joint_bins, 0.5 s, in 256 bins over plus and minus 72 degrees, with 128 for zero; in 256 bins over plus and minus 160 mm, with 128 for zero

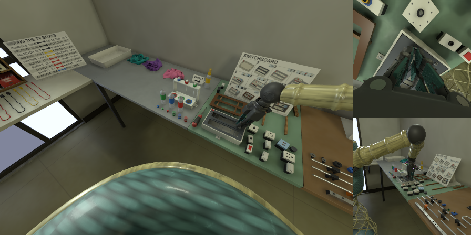R joints 125 50 45 122 -74 -59 -37, 612 -204 59, -2 13 -99, -99 -11 0, 7. Torso joints 579. Base. Camera 122 24 602, 60 20 -77, 31 -95 0

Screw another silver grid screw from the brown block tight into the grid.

135 123 119 130 117 136 227 0 127 128 128 128
